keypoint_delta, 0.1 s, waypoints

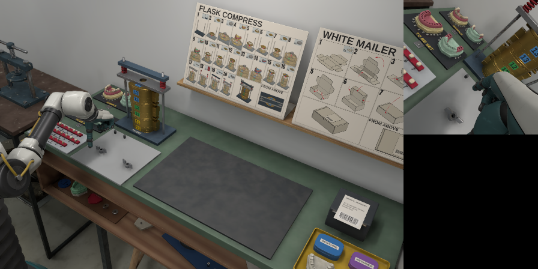R -322 848 1119, 0 100 0, 32 0 95, 65, tips 15 -7 124, 15 103 125, 6 44 74, -10 40 66, -22 39 59. Base. Camera 934, 3 59 80, 100 -5 0

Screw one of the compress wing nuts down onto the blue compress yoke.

R500512502507500521493500479t500516500i500484500m500500500r500500499l500500500 B500500500
